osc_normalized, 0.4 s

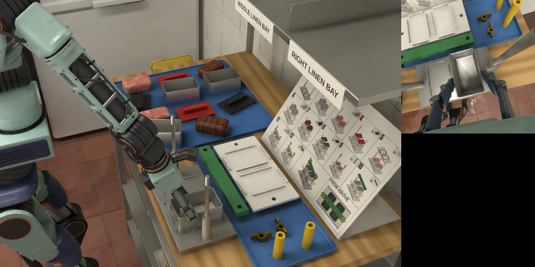R 374 -358 72, 38 -1 -93, -1 -100 0, 79. Base. Camera 102 -1122 970, 29 72 -64, 93 -37 0

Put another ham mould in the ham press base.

[0.182, 0.153, 0.347, -0.056, 0.074, 0.243, -0.15, 0.000, 0.000, 0.000]
